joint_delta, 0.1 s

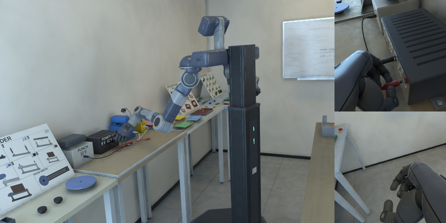R joints 67 30 18 91 13 -68 35, 263 -734 185, 68 -19 -71, -27 -96 0, 10, tips 17 29 106, 18 65 108, 6 43 74, -10 40 66, -21 39 59. L joints 35 36 -55 69 -18 -92 133, 564 377 33, 46 17 -87, 33 -94 -1, 1, tips 18 -34 106, 19 -55 108, 7 -45 63, -10 -43 56, -22 -42 51. Torso joints 591. Base. Camera -1038 1552 610, 68 -70 -20, -72 -69 -7

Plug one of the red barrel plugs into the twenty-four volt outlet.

R500500500500499500500500t500500500i500500500m500500500r500500500l500500500 L491508504487504503502499t503485491i503515490m500500501r500500500l501500500 B500500500
